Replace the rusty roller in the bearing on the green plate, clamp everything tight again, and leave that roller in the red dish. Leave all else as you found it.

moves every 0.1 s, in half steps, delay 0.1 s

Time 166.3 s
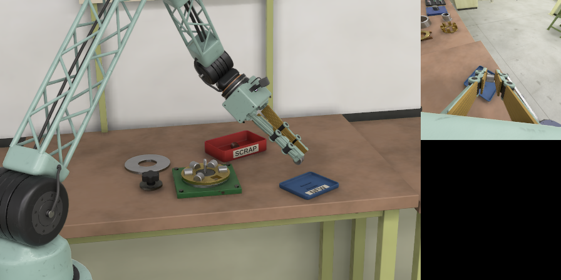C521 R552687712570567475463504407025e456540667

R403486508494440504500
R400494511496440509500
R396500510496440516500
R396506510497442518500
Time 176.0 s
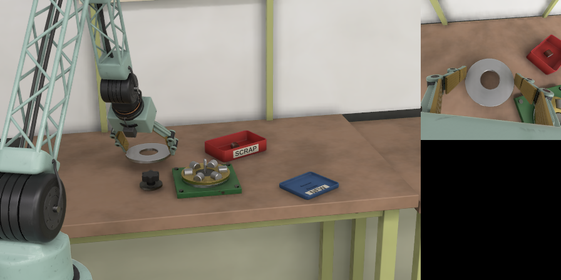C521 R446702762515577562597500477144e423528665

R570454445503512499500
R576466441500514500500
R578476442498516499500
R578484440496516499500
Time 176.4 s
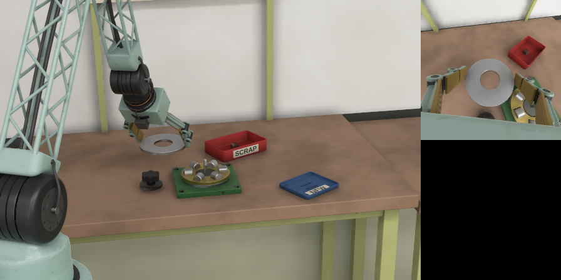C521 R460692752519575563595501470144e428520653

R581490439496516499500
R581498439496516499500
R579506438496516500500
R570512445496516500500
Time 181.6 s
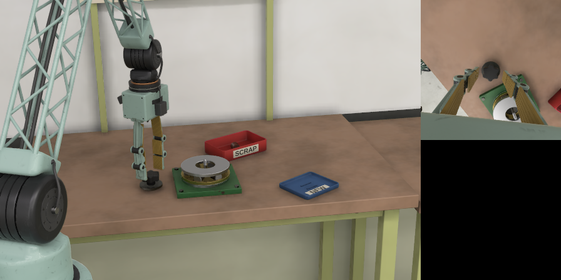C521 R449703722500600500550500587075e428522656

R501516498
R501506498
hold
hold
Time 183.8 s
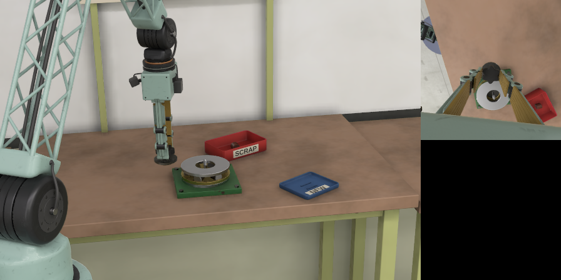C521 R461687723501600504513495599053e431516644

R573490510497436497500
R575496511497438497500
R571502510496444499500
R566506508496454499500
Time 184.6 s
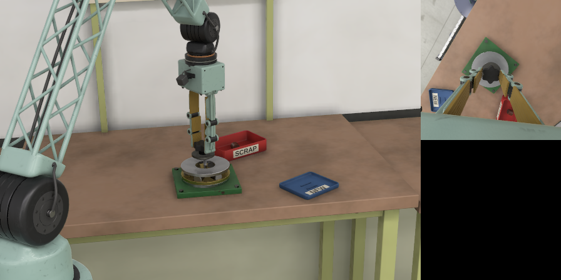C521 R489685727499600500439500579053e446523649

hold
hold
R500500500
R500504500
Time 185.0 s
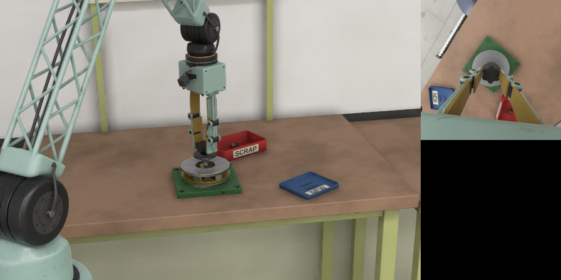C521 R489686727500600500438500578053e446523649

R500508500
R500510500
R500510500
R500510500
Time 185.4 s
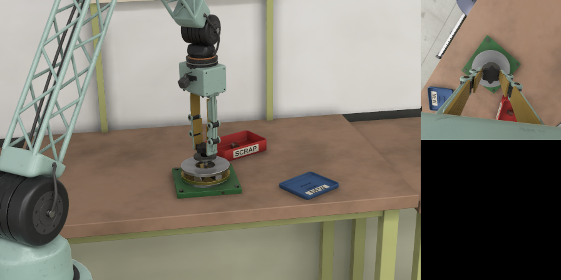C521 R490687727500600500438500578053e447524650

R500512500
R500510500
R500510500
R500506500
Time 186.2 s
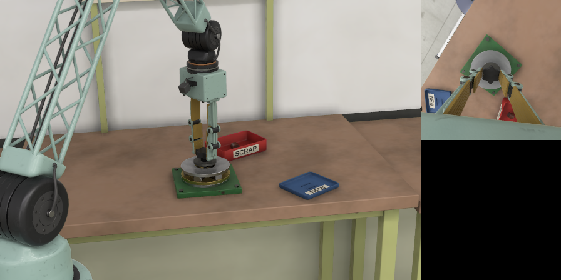C521 R489691727499600500438500578053e448526652

R502502501501534498500
R502502501501570498500
R502502501501584498500
R502502501501586498500
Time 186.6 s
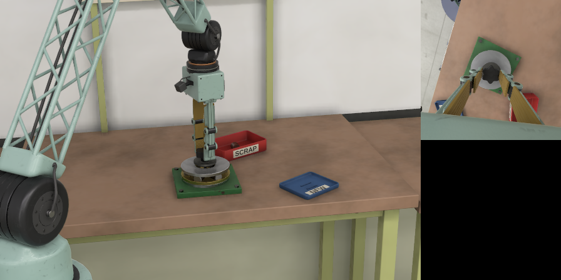C521 R489691727499600500466500594053e448526652

R502502501501586498500
R502502501499586497500
R502502501499586497500
R502502501499586497500
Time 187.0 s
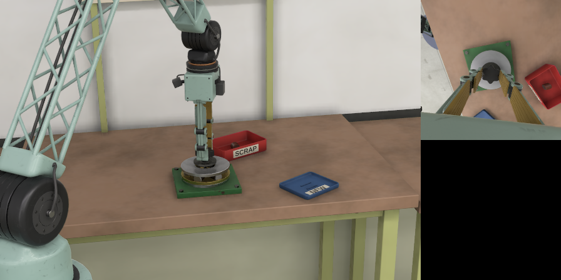C521 R489691727500600500527500596053e448525652

R502502501498586499500
R502502501498586499500
R502502501498584499500
R502502501498584499500
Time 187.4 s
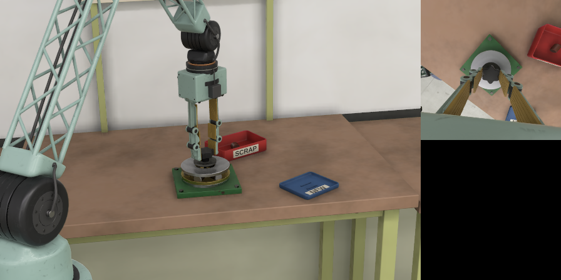C521 R489691727500600501578500562053e448525652

R502502501498586499500
R502502501498586499500
R502502501500586500500
R502502501500586500500
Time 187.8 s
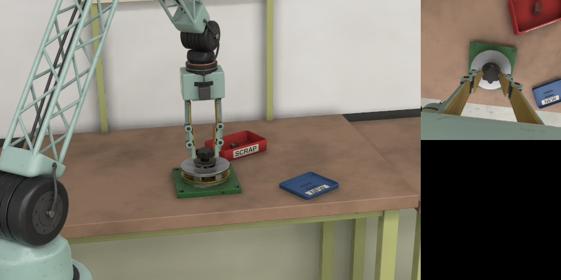C521 R489691727500600500600500505053e448525652

R502502501500586500500
R502502501500586500500
R502502501500586500500
R502502501500586500500
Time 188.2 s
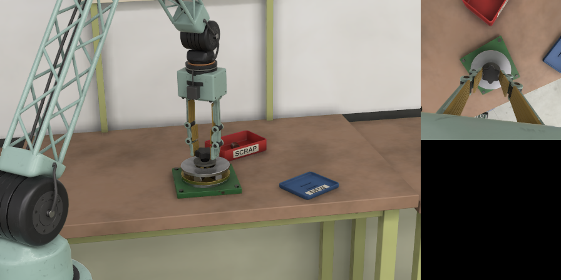C521 R489691727500600500584500446053e447525652

R502502501500586500500
R502502501500586500500
R502502501500584500500
R502502501500584500500
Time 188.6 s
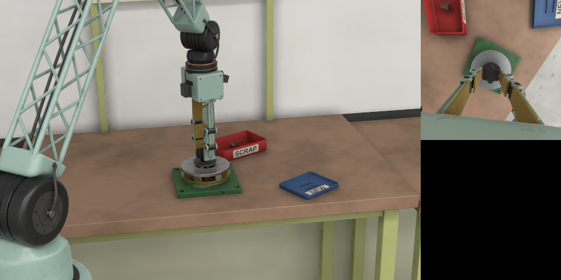C521 R489691727500600500536500407053e447525652

R502502501500586500500
R502502501500586500500
R502502501500586500500
R502502501500586500500
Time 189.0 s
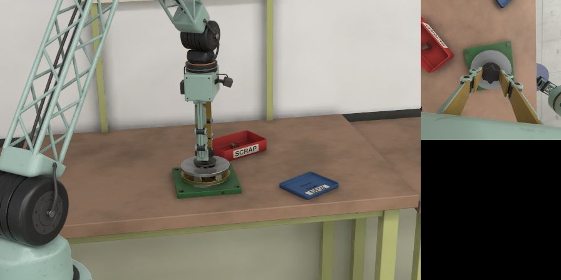C521 R489691727500600500475500403053e448526652

R502502501500586500500
R502502501500586500500
R502502501500586500500
R502502501500586500500
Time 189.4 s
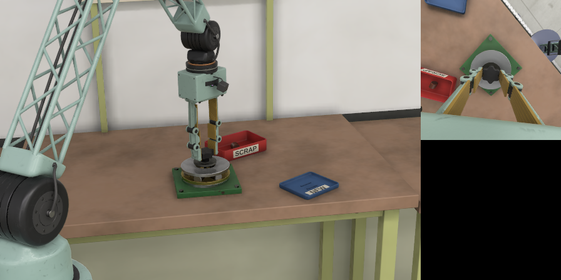C521 R489691727500600500428500430053e448526652

R502502501500586500500
R502502501500576500512
R502502501500544500500
hold
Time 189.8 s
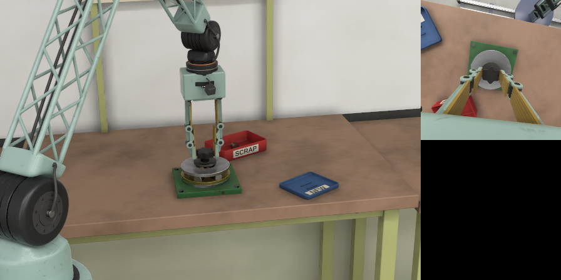C521 R489691727500600500401500487054e448526652

R500502500500502500500
hold
hold
R500500500500466500500
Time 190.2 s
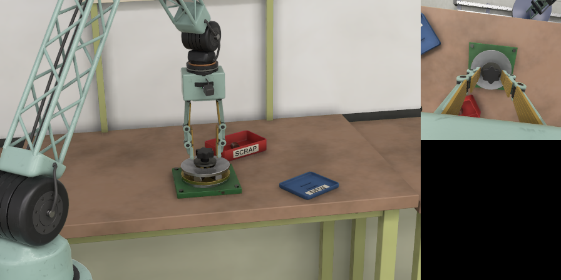C521 R490692727500600500401500490066e448526652

R500500500500430500500
R500500500500416500500
R500500500500416500500
R500500500500416500500
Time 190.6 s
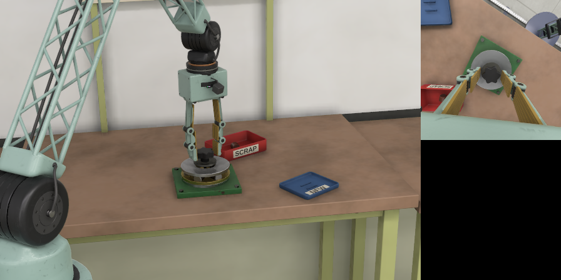C521 R490692727500600500412500452066e448526652

R500500500500416500500
R498498499500416500500
R498498499500416500500
R500500500500418500500
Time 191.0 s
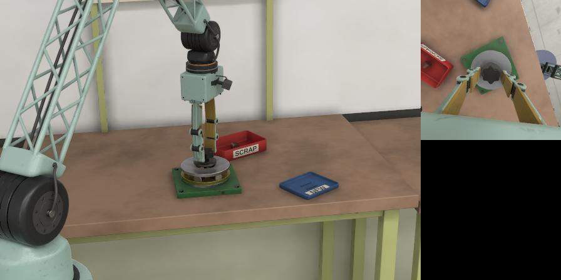C521 R489691727500600500464500407066e448526652

R502502501500418500500
R500500500500416500500
R500498500500416500500
R500500500500418500500
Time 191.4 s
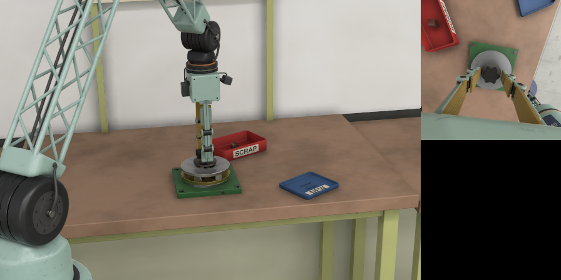C521 R489691727500600500525500403066e448526652

R500500500500418500500
R500500500500416500500
R500500500500416500500
R500500500500416500500
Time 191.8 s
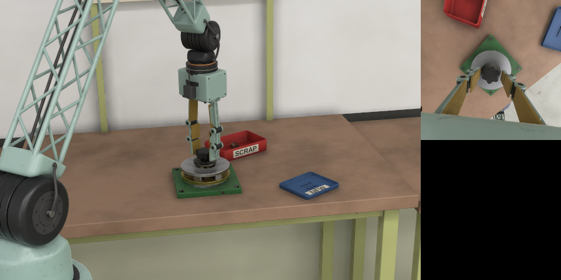C521 R489691727500600500576500435066e448525652

R500500500498416499500
R501500498498418499500
R500500500500418500500
R500500500500418500500
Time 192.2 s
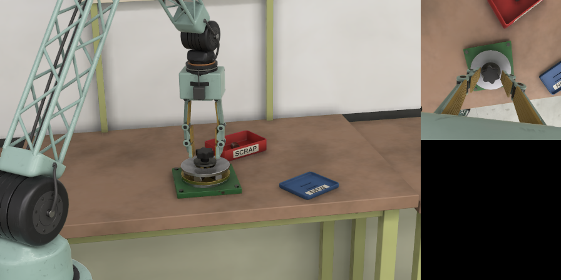C521 R490691727500600500600500491066e448526652

R500500500500416500500
R500500500500416500500
R500500500500416500500
R500500500500416500500
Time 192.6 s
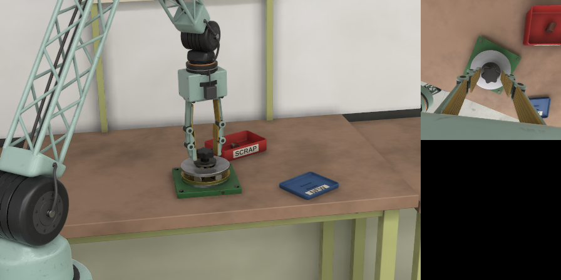C521 R490691727500600500587500550066e448526652

R500502500500416500500
R500500500500418500500
R500498500500418500500
R500500500500416500500
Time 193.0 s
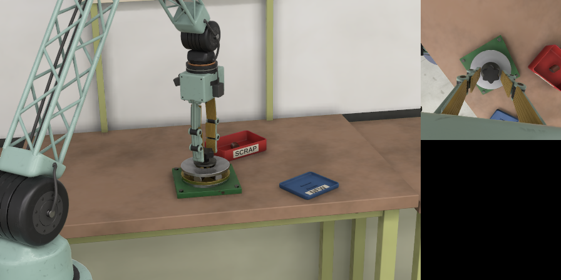C521 R490691727500600500542500591066e448526652

R500500500500416500500
R500500500500416500500
R500500500500418500500
R500500500500418500500
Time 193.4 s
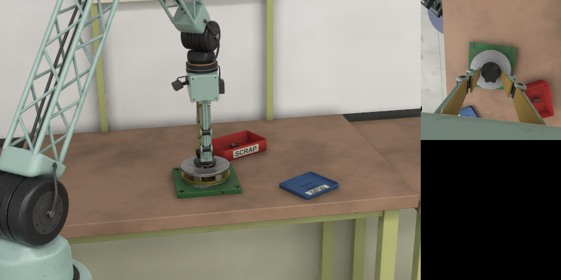C521 R490691727500600500481500598066e448526652

R500500500500416500500
R500500500500422500500
R500500500500452500500
R500500500500482500500
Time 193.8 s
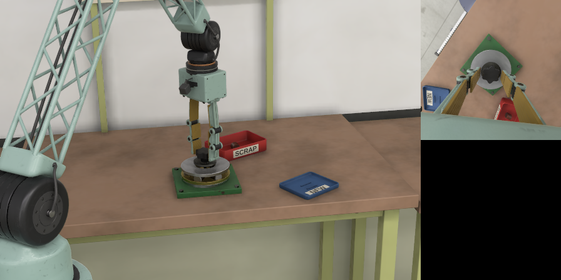C521 R490691727500600500431500572066e448526652

hold
R500500500500502500483
hold
hold
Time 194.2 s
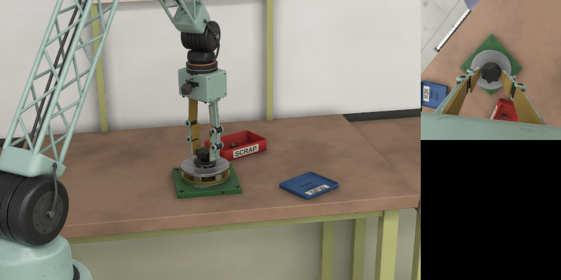C521 R490691727500600500429500570062e448526652

hold
R500500500500506500500
R500500500500534500500
R500500500500564500494
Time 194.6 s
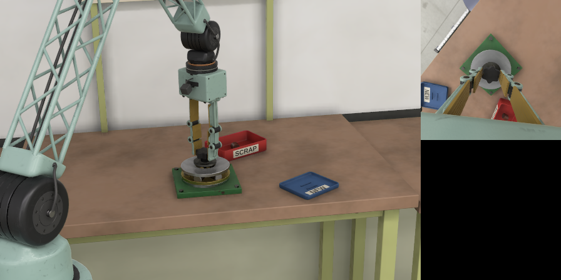C521 R490691727500600500432500573054e448526652

R500500500500580500500
R500500500500584500500
R500500500500584500500
R500500500500584500500
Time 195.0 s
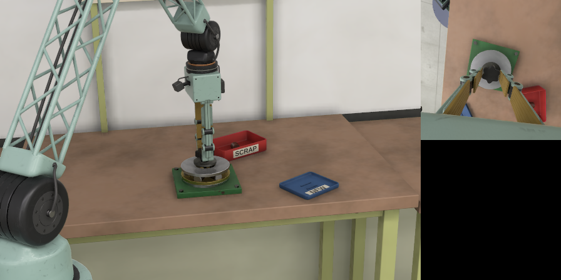C521 R490691727500600500476500597053e448526652

R500500500500584500500
R500500500500584500500
R500500500500584500500
R500500500500584500500
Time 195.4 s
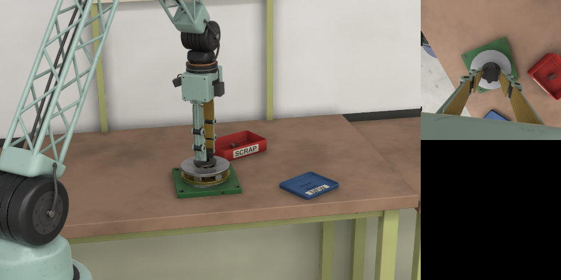C521 R490691727500600500544500590053e448526652

R499500502500584500500
R499500502500584500500
R499500502500584500500
R499500502500582500500
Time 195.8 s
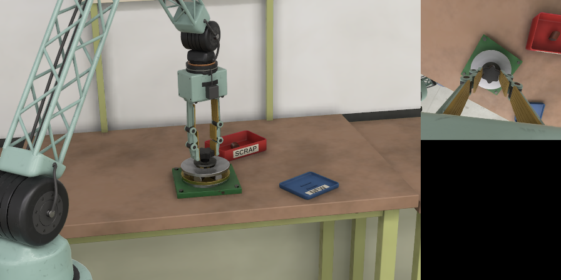C521 R489691727500600500588500548053e448526652

R499500502500582500500
R501500503500584500500
R501500503500584500500
R501500503500584500500
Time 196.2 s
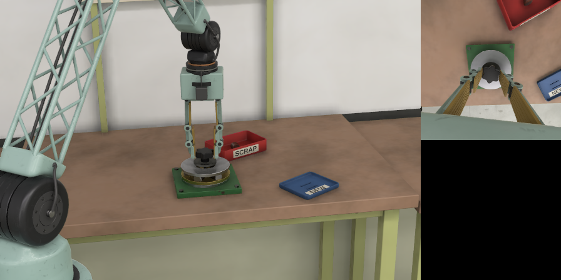C521 R489691727500600500599500488053e448526652

R501500503500584500500
R501500503500584500500
R501500503500584500500
R502500501500584500500
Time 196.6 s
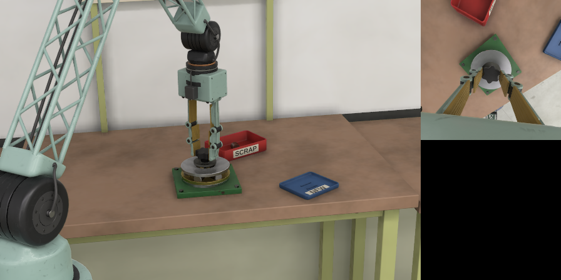C521 R489691727500600500574500433053e448526652

R502500501500582500500
R502500501500582500500
R502500501500584500500
R502500501500584500500
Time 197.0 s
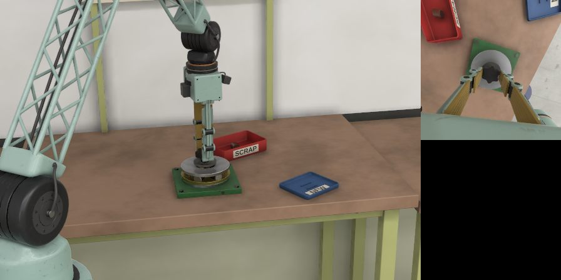C521 R489691727500600500522500403053e448526652

R502500501500584500500
R502500501500584500500
R502500501498584499500
R503500499498584499500
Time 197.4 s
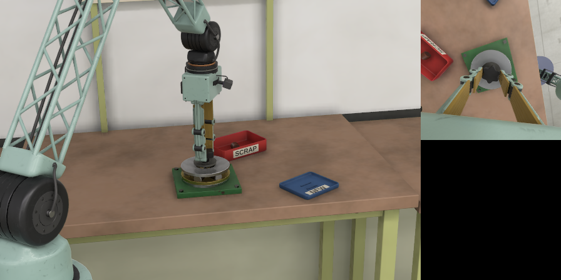C521 R489692727500600500462500408053e448526652

R503500499500584500500
R503500499500584500500
R503500499500584500500
R503500499500582500500
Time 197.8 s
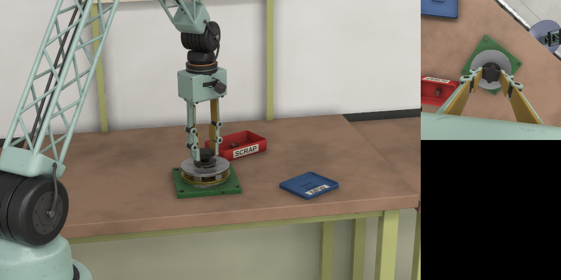C521 R489692727500600500415500447053e448526652

R503500499500578500511
R501500498500550500500
hold
hold
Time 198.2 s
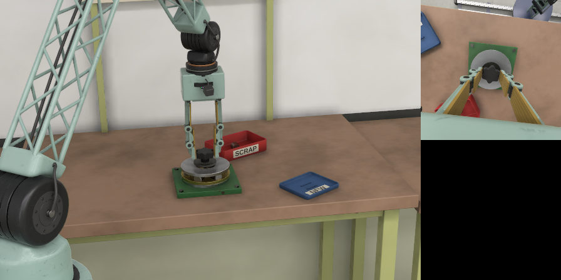C521 R489692727500600500401500489054e448526652

hold
hold
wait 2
R500500500500466500500
R500500500500432500500
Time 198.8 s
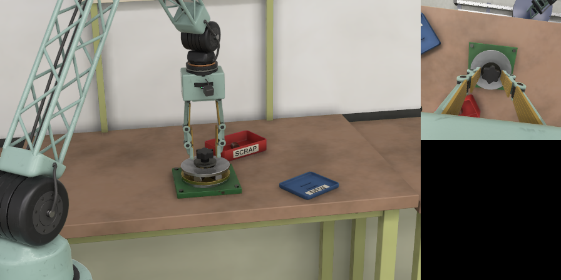C521 R489692727500600500401500489065e448526652

R500500500500416500500
R500500500500416500500
R500500500500416500500
R500500500500416500500
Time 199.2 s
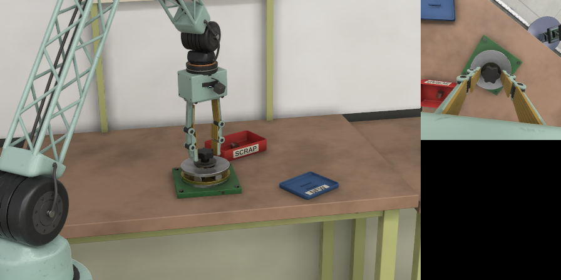C521 R489692727500600500421500439065e448526652

R500500500500416500500
R500500500500416500500
R500500500500416500500
R500500500498418499500
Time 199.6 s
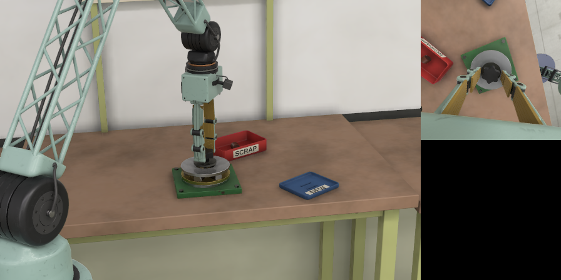C521 R489692727500600500471500404065e448526652

R500500500500418500500
R500500500500416500500
R500500500500416500500
R499500502500418500500
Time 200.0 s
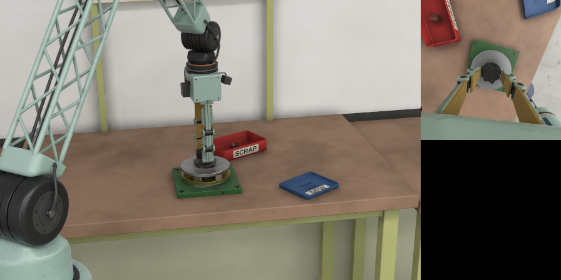C521 R489692727500600500532500405065e448526652

R500500500500418500500
R501500498500416500500
R500500500500416500500
R500500500500416500500
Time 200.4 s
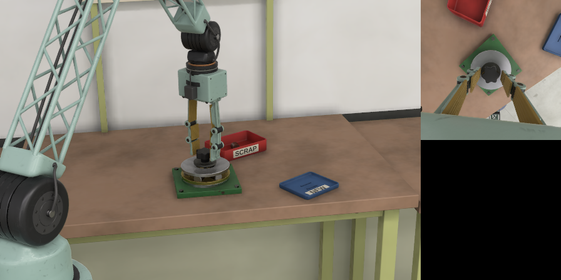C521 R489691727500600500581500441065e448526652

R500500500500418500500
R500500500500418500500
R500500500500416500500
R500500500500416500500
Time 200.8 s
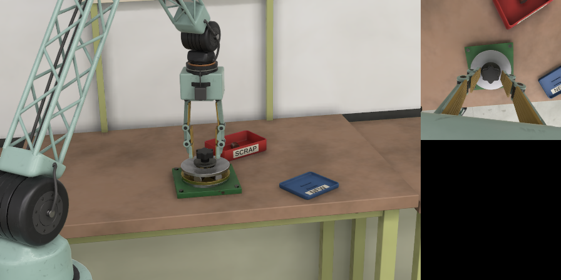C521 R489692727500600500600500490065e448526652

R500500500500418500500
R500500500500416500500
R500500500500416500500
R500500500500416500500
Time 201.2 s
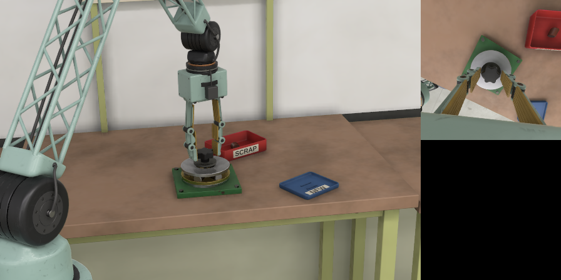C521 R489692727500600500582500557065e448526652

R500500500500418500500
R500500500500418500500
R500500500500416500500
R500500500500416500500
